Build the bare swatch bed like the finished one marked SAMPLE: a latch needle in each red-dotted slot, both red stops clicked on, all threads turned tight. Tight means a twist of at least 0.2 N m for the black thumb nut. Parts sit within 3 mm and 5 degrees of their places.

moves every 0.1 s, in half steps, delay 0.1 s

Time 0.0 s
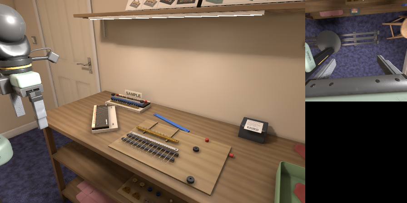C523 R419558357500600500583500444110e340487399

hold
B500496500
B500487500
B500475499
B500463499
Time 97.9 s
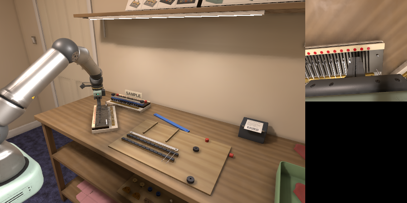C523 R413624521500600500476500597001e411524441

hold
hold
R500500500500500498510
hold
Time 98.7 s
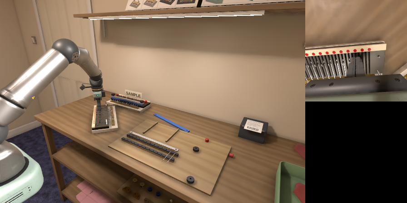C523 R413625521500600500476500597011e411524441

hold
hold
R500486500
R504470499500502500500
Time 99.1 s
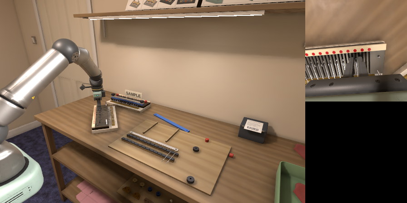C523 R413624521500600500476500597010e411523441

R515450486500512500500
R532438471500526502500
R556446447500542502500
R576466426500552500500
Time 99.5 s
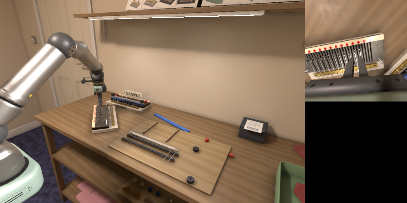C523 R420613515500600500495500600010e411515433

R586484416500556500500
R589496414500558500500
R591504415498558500500
R591504413498558500500
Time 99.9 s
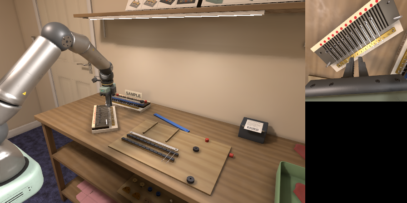C523 R440611496500600500538500593010e414508421

R591504415500558500500
R591504415500558500500
R589504414500556500500
R589506413500556500500
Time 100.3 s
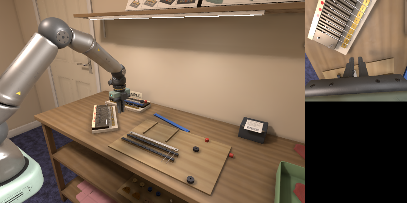C523 R460612477500600501574500567010e418505413

R591506415500558500500
R591504415498558500500
R589506414498558500500
R589506414500556500500
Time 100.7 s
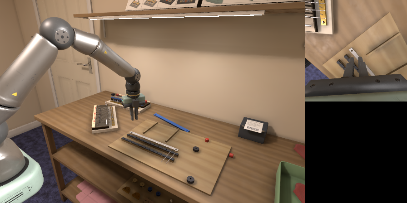C523 R480613459500600500596500529010e423506407

R591506415500556500500
R591504415500558500500
R591506415500558500500
R589506414500556500500
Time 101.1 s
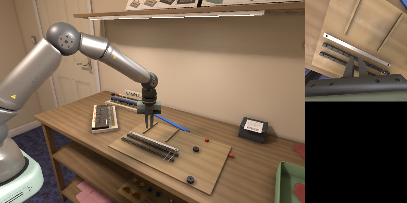C523 R500614440500600500599500485010e431511402

R581514421500554500500
R574522430498548500500
R561532444498540498500
R546540458500530498500
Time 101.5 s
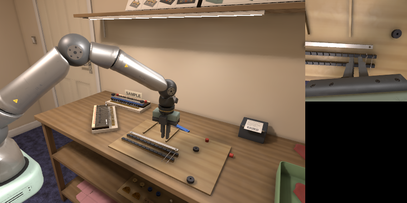C523 R516619425500600500587500450010e440520399

R527544472500516498500
R512544488
R505534497500500500500
R500522498
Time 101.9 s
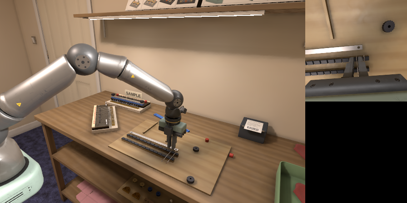C523 R520628421500600500583500444010e444526398

R500512500
hold
hold
hold
R500498500500500500489
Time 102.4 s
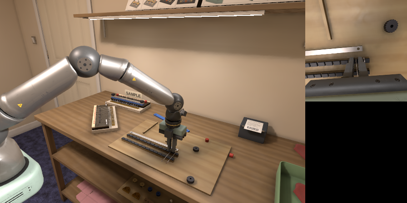C523 R520630421500600500583500444010e445526398

hold
R500500500
hold
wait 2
R500484502
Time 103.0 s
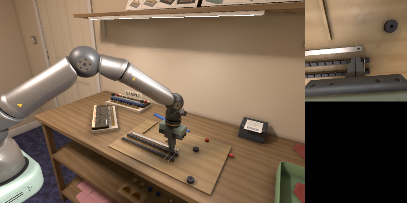C523 R520629421500600500583500444001e445526398

R497468504500498500500
R483448515500486500500
R466438532500472500500
R443444559500458500500
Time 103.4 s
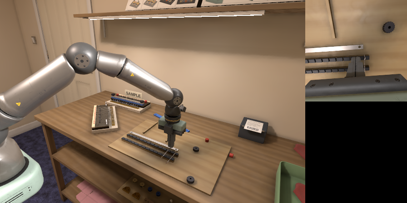C523 R518621423500600500587500451001e440520398

R423462577500448500500
R413478586500444500500
R411488587500442500500
R409494589500442502500
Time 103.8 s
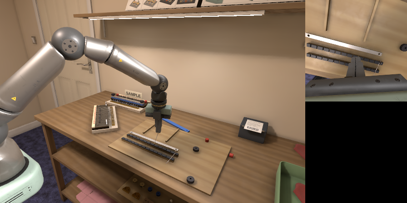C523 R501614440500600500599500488001e430510402

R409494589500442500500e470480517
R411494589500442500500
R411496589500444500500
R409496589500444500500
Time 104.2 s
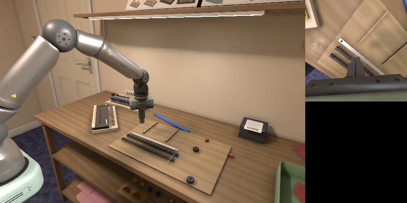C523 R481612459500600500595500532001e423507407

R409494587500442502500
R409494589500442502500
R410496591500442500500
R411496589500442500500
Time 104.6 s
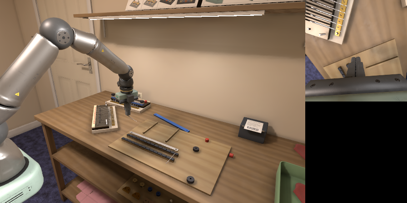C523 R461611479500600500572500569001e419506414

R411496589500444500500
R411494589502444500500
R409494589502442500500
R411496587500442500500
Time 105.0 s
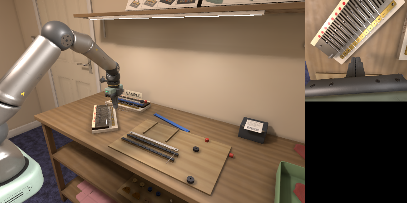C523 R440610498500600500535500594001e415510424

R411496587500444500500
R418498581500448500500
R428502570500454500500
R441506558502462500500
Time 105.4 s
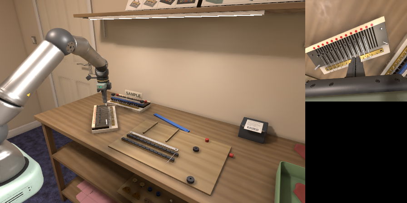C523 R422609516500600500494500600001e411517435

R455510545502472500500
R471514527500484500500
R485516516500494500500
R495510507
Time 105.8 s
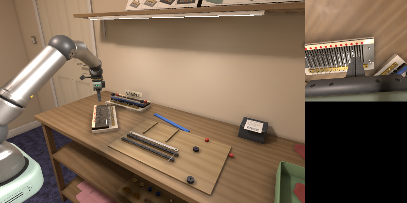C523 R413612525500600500476500597001e409521441

hold
R500500500
hold
R500502500
R500518500
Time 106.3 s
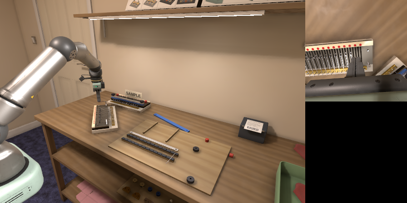C523 R412613525500600500476500597001e409522441

R500536500
R500550500
R500552500500498500500
R500540500
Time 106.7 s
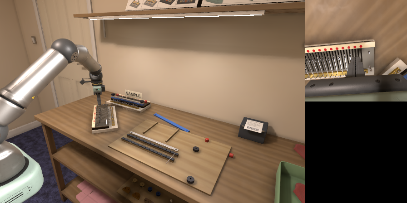C523 R412621525500600500476500597001e410526443

R500524500
hold
R500510500
hold
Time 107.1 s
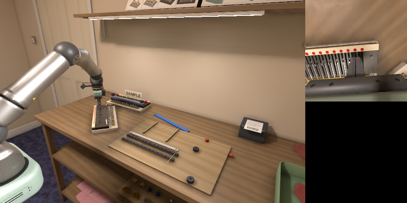C523 R412626525500600500476500597001e410527444

hold
R500502500500500500510
hold
hold
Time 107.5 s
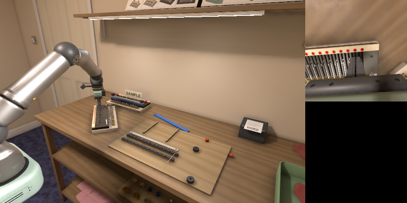C523 R412626525500600500476500597010e410527444

hold
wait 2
R500484500
R502468498500502500500
R512450488500512500500
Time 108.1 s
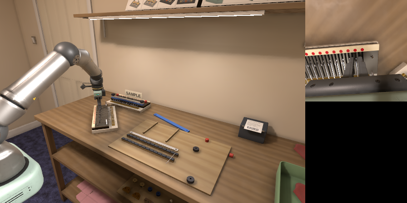C523 R412623525500600500476500597010e410525443

R529442473500524500500
R554446449500538500500
R572462428500548500500
R584480418500552502500
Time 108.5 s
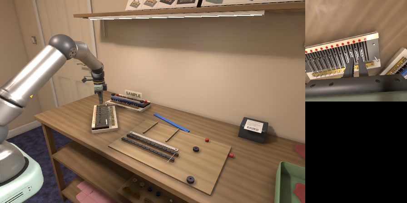C523 R421612517500600500498500600010e411515433

R586494416500552502500
R588504416498554500500
R586504416498554500500
R586504416500552500500
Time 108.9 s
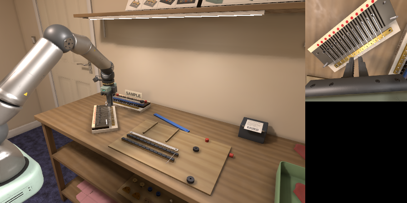C523 R440611499500600500538500593010e415509422

R587504414500552500500
R587504414500552500500
R587506414500552500500
R589504414498554500500
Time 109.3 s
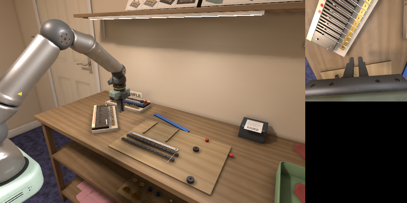C523 R460612480500600501571500570010e420506413

R588504416498554500500
R586506418500552500500
R586506416500552500500
R589504414500552500500
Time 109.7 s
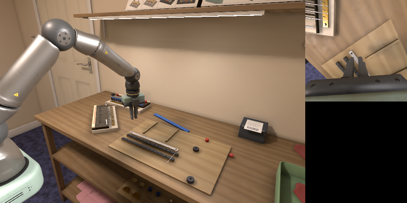C523 R479613462500600500593500536010e425508407

R587504414500554500500
R587504414500554500500
R586504416498552500500
R586506416498552500500
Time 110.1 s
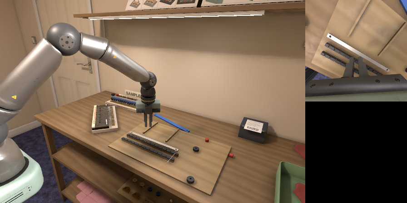C523 R499614443500600500600500496010e432512402

R586508418500552498500
R579514423500548498500
R569522431500544500500
R557532445500536500500
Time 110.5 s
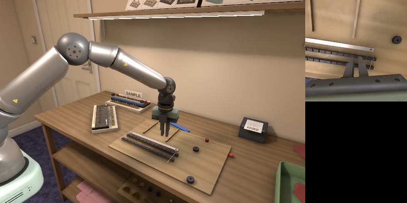C523 R517616426500600500591500459010e441520398

R542542459500526500500
R527544476500514498500
R512542490
R503532496
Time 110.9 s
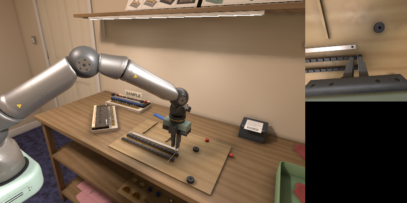C523 R525625418500600500583500444010e446528396

R500522500
R500510500
R500504500
hold
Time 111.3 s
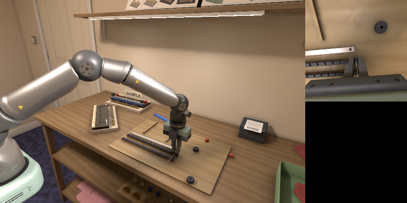C523 R525629418500600500583500444010e447529396

hold
R500500502500500500489
hold
R500500500
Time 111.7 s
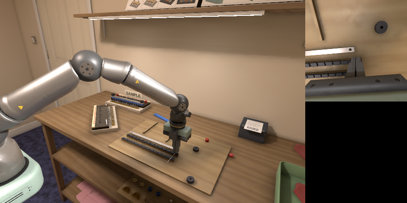C523 R525629418500600500583500444001e447529397

hold
hold
hold
R500486500
R497468504498498502500
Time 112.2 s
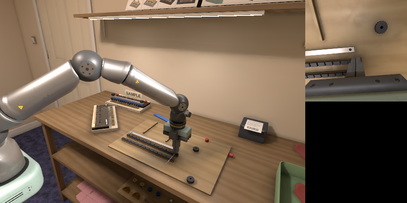C523 R525628418500600500583500444001e447529396

R485448514498488500500
R470440531500476500500
R445446555500464500500
R426462574500452500500
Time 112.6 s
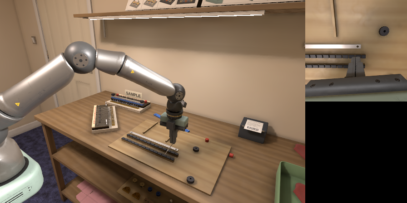C523 R518617425500600500591500459001e440520398

R416476584500448502500
R413486586500446502500
R413494588500446500500
R413494588500448500500
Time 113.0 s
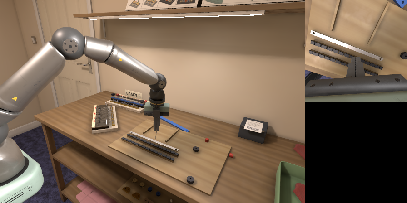C523 R499613443500600500600500499001e431511402

R413496588500448502500
R413496588500446502500
R411494587500446500500
R411496587500448500500
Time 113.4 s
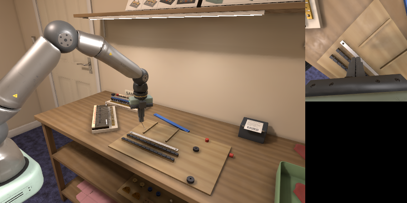C523 R480612462500600500592500539001e424507408

R413496588502448500500
R413494588502448502500e485502526
R413494588500448502500e486506530
R413496588500446500500e483508536
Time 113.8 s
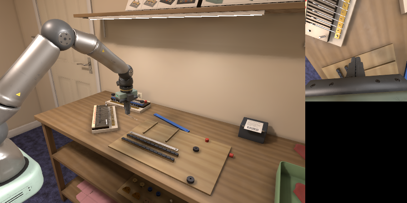C523 R460611482500600500569500572001e420508415

R413496588500446500500
R413496588500448500500
R413496590502448500500
R413494588502448500500
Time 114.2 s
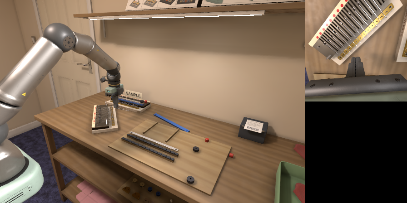C523 R441610501500600500535500594001e416511424

R413496586500448500500
R414498584500448500500
R423498577500452500500
R433502569502458500500
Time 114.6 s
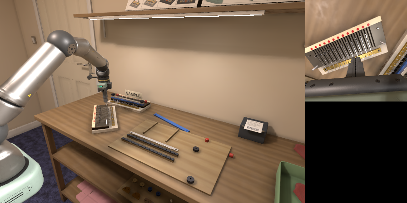C523 R422609519500600500497501600001e411518436

R443506557502466500500
R456510543500474500500
R472514530500486500500
R487514516500494500500
